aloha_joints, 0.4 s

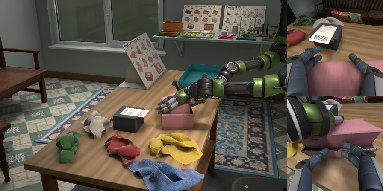R joints -28 -11 98 47 -33 65, 483 25 868, 80 13 -58, 12 -99 -6, 32, tips 0 -24 146, 12 27 148, -12 22 146. L joints -12 6 76 54 -36 43, 638 71 864, 87 2 -49, -3 -100 -9, 70, tips 0 44 146, 12 -43 147, -12 -42 147. Torso joints 668. Base. Camera 617 1442 1466, 7 -93 -37, -100 -6 -2
[-0.212, 0.102, 1.331, 0.938, -0.635, 0.750, 0.55, 0.000, 0.044, 0.146, 0.012, -0.043, 0.147, -0.012, -0.042, 0.147, -0.493, -0.196, 1.704, 0.826, -0.581, 1.138, 0.25, 0.000, -0.024, 0.146, 0.012, 0.027, 0.148, -0.012, 0.022, 0.146, 0.668, 0.000, 0.000, 0.000]

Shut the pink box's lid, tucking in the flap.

[-0.225, 0.063, 1.331, 1.141, -0.513, 0.452, 0.56, 0.000, 0.046, 0.146, 0.012, -0.043, 0.147, -0.012, -0.042, 0.147, -0.396, -0.341, 1.888, 0.878, -0.681, 1.067, 0.26, 0.000, -0.024, 0.146, 0.012, 0.026, 0.148, -0.012, 0.024, 0.147, 0.668, 0.000, 0.000, 0.000]
